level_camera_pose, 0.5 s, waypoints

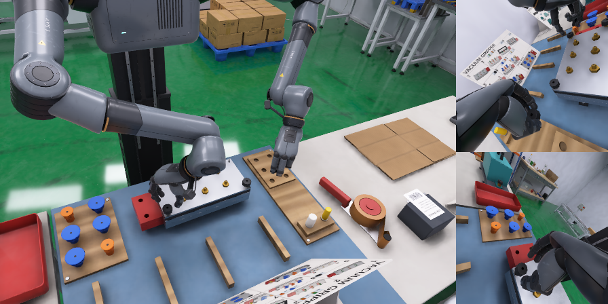R -100 688 531, 0 100 -1, -92 1 39, 39, tips 17 19 123, 26 74 125, 6 75 124, -13 40 67. L 217 687 684, 0 100 0, 22 0 98, 19, tips 17 -28 123, 25 -64 124, 6 -63 125, -13 -42 57. Base. Camera 821, 6 68 73, 100 -9 0
R475672383500600499408501539039t500500500i500500500m500500500r500500500 L554672421500600500522500598019t500500500i500500500m500500500r500500500 B500500500

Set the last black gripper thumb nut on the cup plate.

L528672433500600499490501600004t501481494i499508498m500511495
